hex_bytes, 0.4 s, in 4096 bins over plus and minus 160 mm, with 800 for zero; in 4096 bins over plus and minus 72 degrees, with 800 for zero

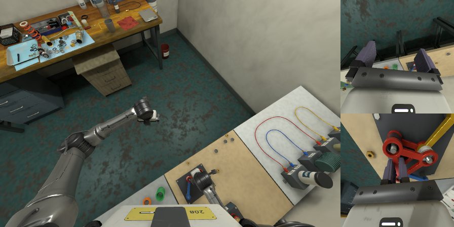R 169 856 -109, 0 100 0, 50 0 -86, 11. L -124 661 215, 0 100 0, 100 0 1, 94. Base. Camera 927, 0 93 37, 100 0 0

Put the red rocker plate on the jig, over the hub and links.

7FD80086C800800800EBD800800800800800800000800800800
